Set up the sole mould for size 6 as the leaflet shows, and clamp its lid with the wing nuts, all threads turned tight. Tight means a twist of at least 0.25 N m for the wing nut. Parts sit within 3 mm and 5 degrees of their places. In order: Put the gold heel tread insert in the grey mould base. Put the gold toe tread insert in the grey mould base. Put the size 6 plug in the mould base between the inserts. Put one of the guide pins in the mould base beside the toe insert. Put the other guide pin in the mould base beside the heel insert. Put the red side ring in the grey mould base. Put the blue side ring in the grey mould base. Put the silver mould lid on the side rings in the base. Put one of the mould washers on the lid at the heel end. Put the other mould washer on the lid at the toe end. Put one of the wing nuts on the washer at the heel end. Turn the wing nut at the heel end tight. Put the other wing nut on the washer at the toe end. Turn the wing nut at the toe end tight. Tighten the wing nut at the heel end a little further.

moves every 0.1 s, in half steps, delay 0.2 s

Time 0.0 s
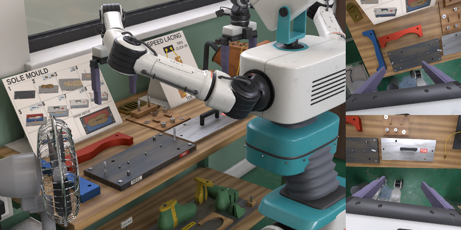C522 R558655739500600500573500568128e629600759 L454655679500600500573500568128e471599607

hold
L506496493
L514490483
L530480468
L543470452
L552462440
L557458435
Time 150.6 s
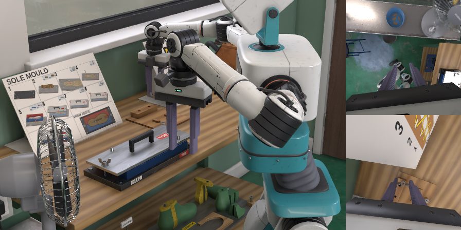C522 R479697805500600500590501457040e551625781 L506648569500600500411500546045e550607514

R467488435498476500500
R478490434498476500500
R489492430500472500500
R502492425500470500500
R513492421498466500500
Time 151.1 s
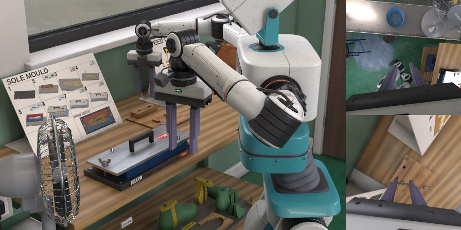C522 R472693786500600501598500481040e547623780 L506648569500600500411500546045e550607514

R522492421498464500500
R525494422498464500500
R529494422498466500500
R533494423498464500500
R537496424498464498500
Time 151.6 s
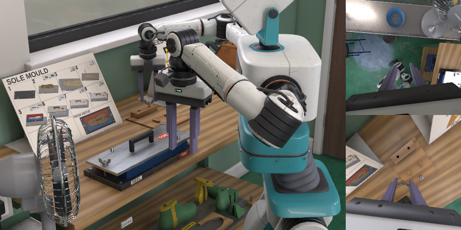C522 R478691764499600501599501514040e551623781 L506648569500600500411500546045e550607514

R539496425498464498500e508496502
R542496421498464500500e508494502
R545498418498466500500e502496500
R546502414498466498500e492496498
R546506414498468498500e481496494
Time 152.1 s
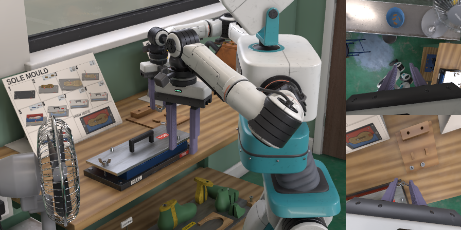C522 R489690742499600500588501547040e554622782 L506648569500600500411500546045e550607514

R539512427498476500500e483496494
R530518445498484500500
R518522467498492500500
R508522483498496500500
R503514495
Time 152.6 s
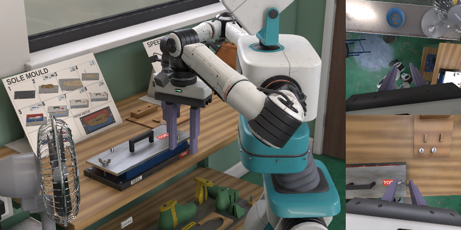C522 R499694724499600500576501564040e549622781 L506648569500600500411500546045e550607514

hold
hold
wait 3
R498500502
hold
hold
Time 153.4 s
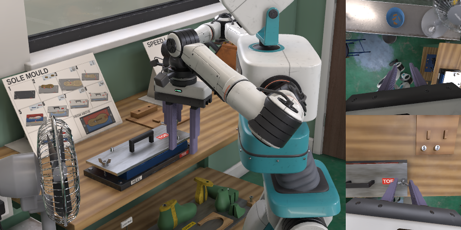C522 R499695724500600499576501565040e549622781 L506648569500600500411500546045e550607514

hold
R502500498
R504502499
R504506501502500500500
R502508500
R500508500
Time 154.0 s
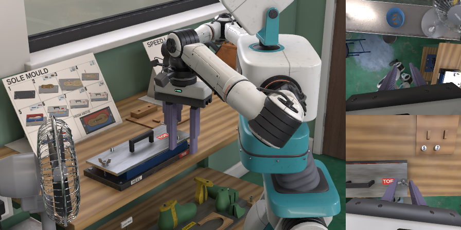C522 R499696724499600500576501565040e549623781 L506648569500600500411500546045e550607514

R500508500
R500508500
R500506500500508500500
R502504500500550500500
R504504501500594500500
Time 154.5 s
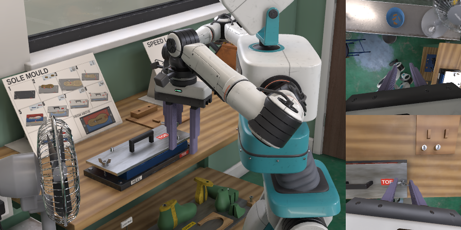C522 R499698724499600500578500563040e549623781 L506648569500600500411500546045e550607514

R506504501498612500500
R506504499498616500500
R507504497500616500500e502498500
R507504497500616500500
R505504495498616500500
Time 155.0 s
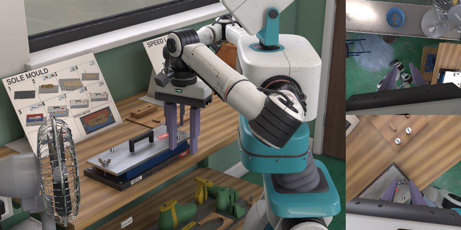C522 R501698724500600500598500478040e550624781 L506648569500600500411500546045e550607514

R505504495500608500500
R503504497500568500500
hold
R500504498500504500500
hold
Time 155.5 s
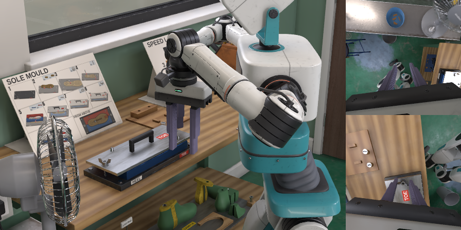C522 R502698724500600500548500412040e550624781 L506648569500600500411500546045e550607514

hold
R500504500500500500512
hold
hold
hold
R502500500
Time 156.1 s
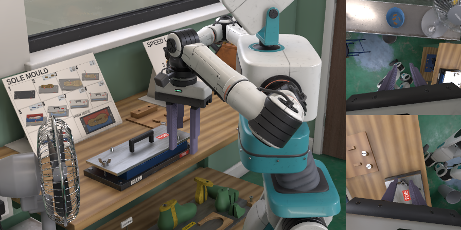C522 R502699724500600500548500412052e550624781 L506648569500600500411500546045e550607514

R513498505
R523496505
R538496484500492500500
R546498459500484498500e489490495
R527500451500484498500
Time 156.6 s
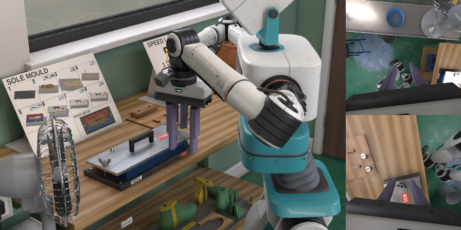C522 R509698721500600500551501414052e553625782 L506648569500600500411500546045e550607514

R500502453500488500500
R478502460498490500500
R464500469498490498500
R456500484498488500500
R457500501500488502500
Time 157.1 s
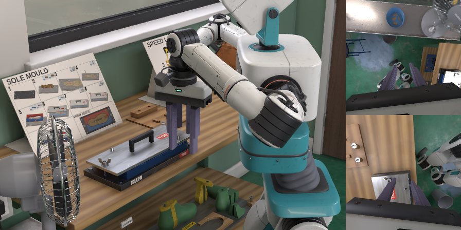C522 R506698711501600500561500421051e541622777 L506648569500600500411500546045e550607514

R467500519500490502500
R480500535500490500500
R498500545500490502500
R520502549500490502500
R538502541500490500500
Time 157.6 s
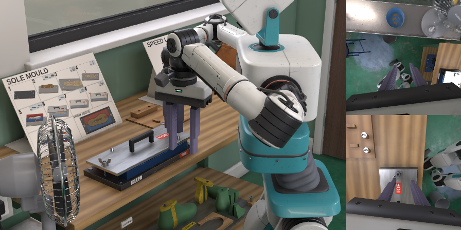C522 R501698718500600500569500427051e543623778 L506648569500600500411500546045e550607514

R547502529502490498500
R547500510502490498500
R541500491500490500500
R527502471500490498500
R511502457500490498500
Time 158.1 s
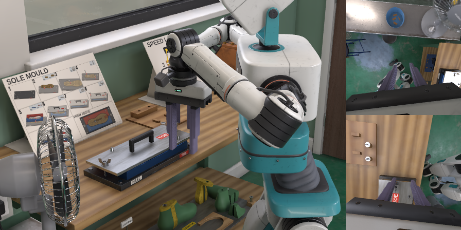C522 R511698722499600500575501434052e556625783 L506648569500600500411500546045e550607514

R492500453498488498500e445482482
R475500458498488500500e440484476
R461500471500490500500
R457500489500490500500
R463500510498490502500
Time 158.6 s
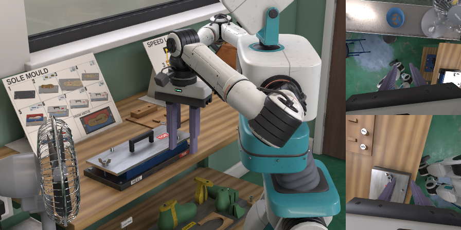C522 R506699712501600501582500443051e542622778 L506648569500600500411500546045e550606514

R471500528498490502500
R487500542500488502500
R503500550502488502500
R522500550502490500500
R536500543502492500500
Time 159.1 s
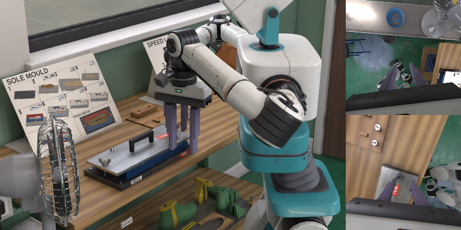C522 R502699720500600500587500451051e547623780 L506648569500600500411500546045e551607514

R542502522500490500500
R541500501500490498500
R533500481500490498500
R522502464500490498500
R506502454500490498500
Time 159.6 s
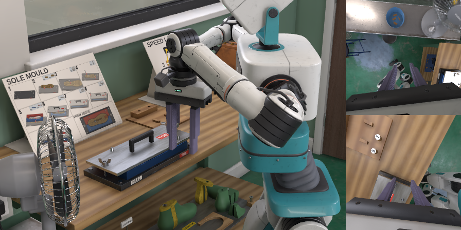C522 R512699723500600500592500460052e558625783 L506648569500600500411500546045e551607514

R488500450500488500500
R473500457498488500500e443486481
R462500475498490500500
R461498500500490500500
R465500521500490500500
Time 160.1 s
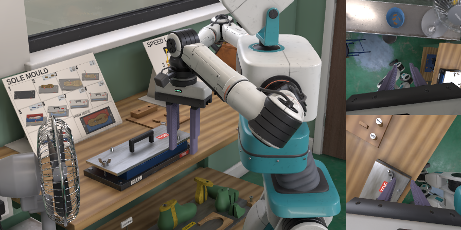C522 R507699714501600500595500470051e544623779 L506648569500600500411500546045e550607514

R475500538500490502500
R491500551500490502500
R509500553500490502500
R522502550502490500500
R533502534502490500500
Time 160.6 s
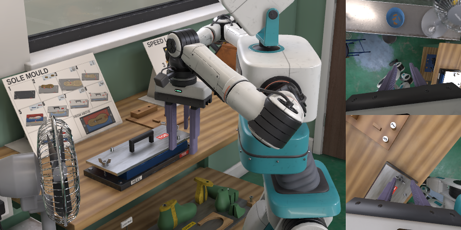C522 R504699723500600499598500478052e552624782 L506648569500600500411500546045e550607514

R540500513502490500500
R537500490500490498500
R533502472500490498500
R518502457500490498500
R501500449500488498500
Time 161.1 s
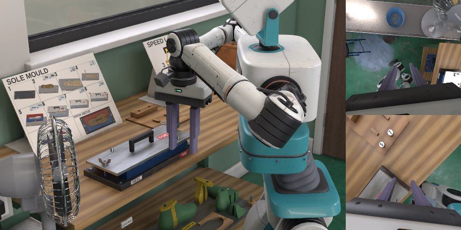C522 R513699724500600500599501489052e560626784 L506648569500600500411500546045e550607514

R484500453500488500500e440482485
R470500467500490500500
R461500489498490500500
R463500508498488500500
R473500529500488502500
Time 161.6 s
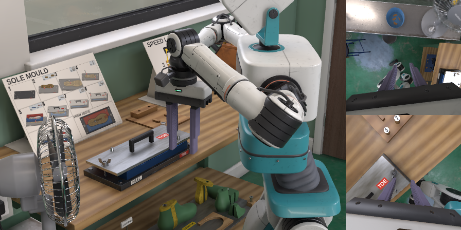C522 R508699716501600501600499498051e546623780 L506648569500600500411500546045e550607514

R484500544500490502500
R493500533
hold
hold
hold
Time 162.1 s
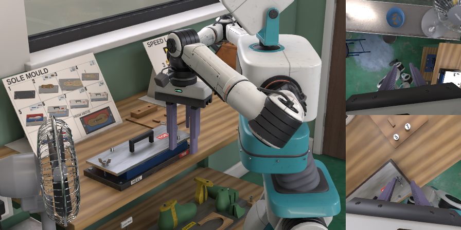C522 R504699723500600500600500505052e551624781 L506648569500600500411500546045e550607514

hold
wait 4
R498502500500490500500
R494506499500480500500
R488508499500474500500
R484508499500472500500
